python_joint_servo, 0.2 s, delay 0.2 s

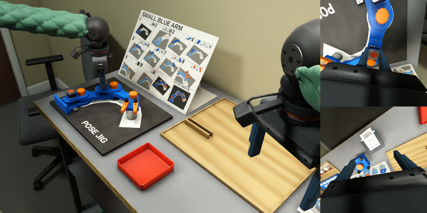R joints 111 71 -86 131 -69 103 -99, 526 -330 299, 0 0 -100, 32 95 0, 110. L joints 109 70 -114 117 93 -82 13, 662 414 88, 1 0 -100, 54 84 1, 27. Torso joints 610. Base. Camera 160 -435 663, 56 59 -58, 73 -68 1
right.servo_j([1.941, 1.246, -1.509, 2.293, -1.209, 1.796, -1.729])
right.gripper.move(0.110)
left.servo_j([1.906, 1.223, -1.982, 2.043, 1.616, -1.428, 0.230])
left.gripper.move(0.027)
torso.move(0.610)
base.move(0.000, 0.000, 0.000)

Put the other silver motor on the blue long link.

left.servo_j([1.902, 1.222, -1.982, 2.041, 1.615, -1.425, 0.229])
left.gripper.move(0.000)
